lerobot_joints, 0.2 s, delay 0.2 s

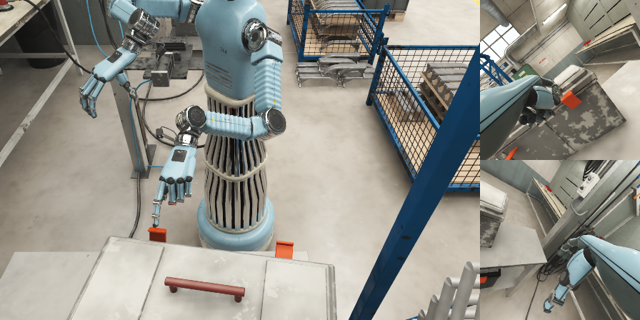R joints 104 31 -72 86 -121 85 -102, 592 87 411, 0 0 -100, 100 0 0, 108, tips 16 23 126, 25 155 127, 7 155 127, -11 156 122, -28 156 103. L joints 36 44 -9 91 2 -77 49, 652 420 273, 21 16 -97, -78 -57 -26, 0, tips 35 -118 86, 32 -164 129, 6 -63 69, -9 -58 64, -21 -58 56. Torso joints 549. Camera 967 988 1012, -52 -52 -68, -70 71 0
{"right_j1.pos": 103.7, "right_j2.pos": 30.6, "right_j3.pos": -71.5, "right_j4.pos": 86.1, "right_j5.pos": -121.3, "right_j6.pos": 84.6, "right_j7.pos": -101.7, "right_grip.pos": 100, "right_thumb_x.pos": 16.1, "right_thumb_y.pos": 22.8, "right_thumb_z.pos": 126.3, "right_index_x.pos": 24.9, "right_index_y.pos": 155.3, "right_index_z.pos": 127.3, "right_middle_x.pos": 6.5, "right_middle_y.pos": 155.1, "right_middle_z.pos": 127.3, "right_ring_x.pos": -11.4, "right_ring_y.pos": 155.8, "right_ring_z.pos": 122.5, "right_little_x.pos": -28.0, "right_little_y.pos": 155.9, "right_little_z.pos": 103.0, "left_j1.pos": 36.4, "left_j2.pos": 43.9, "left_j3.pos": -9.3, "left_j4.pos": 91.5, "left_j5.pos": 1.6, "left_j6.pos": -77.0, "left_j7.pos": 49.4, "left_grip.pos": 0, "left_thumb_x.pos": 34.7, "left_thumb_y.pos": -118.4, "left_thumb_z.pos": 85.9, "left_index_x.pos": 31.5, "left_index_y.pos": -163.7, "left_index_z.pos": 128.7, "left_middle_x.pos": 6.0, "left_middle_y.pos": -62.6, "left_middle_z.pos": 68.9, "left_ring_x.pos": -9.1, "left_ring_y.pos": -57.5, "left_ring_z.pos": 63.7, "left_little_x.pos": -21.1, "left_little_y.pos": -57.9, "left_little_z.pos": 56.2, "t1.pos": 549.3}

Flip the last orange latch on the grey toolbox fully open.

{"right_j1.pos": 103.7, "right_j2.pos": 30.6, "right_j3.pos": -71.5, "right_j4.pos": 86.1, "right_j5.pos": -121.3, "right_j6.pos": 84.6, "right_j7.pos": -101.7, "right_grip.pos": 100, "right_thumb_x.pos": 16.1, "right_thumb_y.pos": 22.8, "right_thumb_z.pos": 126.3, "right_index_x.pos": 24.9, "right_index_y.pos": 155.3, "right_index_z.pos": 127.3, "right_middle_x.pos": 6.6, "right_middle_y.pos": 155.1, "right_middle_z.pos": 127.3, "right_ring_x.pos": -11.4, "right_ring_y.pos": 155.8, "right_ring_z.pos": 122.5, "right_little_x.pos": -28.0, "right_little_y.pos": 155.9, "right_little_z.pos": 103.0, "left_j1.pos": 35.4, "left_j2.pos": 42.9, "left_j3.pos": -9.7, "left_j4.pos": 88.6, "left_j5.pos": 0.2, "left_j6.pos": -73.4, "left_j7.pos": 50.2, "left_grip.pos": 0, "left_thumb_x.pos": 34.6, "left_thumb_y.pos": -118.4, "left_thumb_z.pos": 85.9, "left_index_x.pos": 31.3, "left_index_y.pos": -166.6, "left_index_z.pos": 127.2, "left_middle_x.pos": 6.0, "left_middle_y.pos": -62.4, "left_middle_z.pos": 69.0, "left_ring_x.pos": -9.3, "left_ring_y.pos": -57.5, "left_ring_z.pos": 63.8, "left_little_x.pos": -20.5, "left_little_y.pos": -57.8, "left_little_z.pos": 56.3, "t1.pos": 549.3}
